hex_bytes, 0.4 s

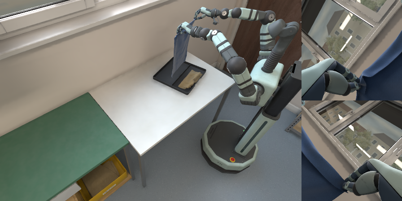R 325 618 1338, -64 71 29, -65 -70 30, 0, tips 12 31 105, 14 42 105, 2 39 105, -10 38 103. L 190 617 1142, -50 71 49, 51 70 -50, 0, tips 11 -31 105, 18 -38 104, 5 -41 107, -11 -38 102. Base. Camera 1875, -1 76 65, 100 1 0

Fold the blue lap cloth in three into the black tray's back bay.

7F97FE7FD800800800FFF8008008008008008008008008008008008008087FF7FE800800800FFF800800800800800800800800800800800800800800800
